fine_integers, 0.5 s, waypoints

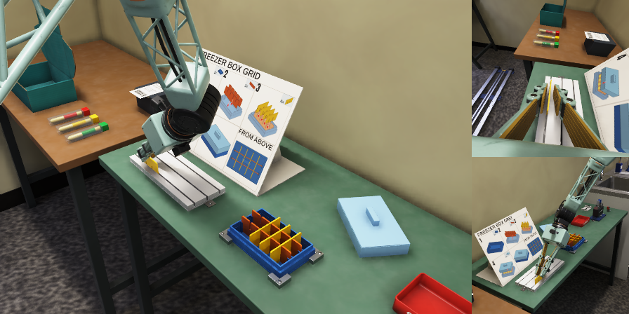R 746 672 65, -1 73 -68, 100 1 0, 18. Base. Camera 295 -253 688, 54 65 -54, 77 -64 0
74635,67163,6532,-17271,-17407,-7539,1797,0,0,0

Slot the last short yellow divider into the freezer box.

74706,67148,6546,-17438,-17267,-7615,0,-5,-1,3
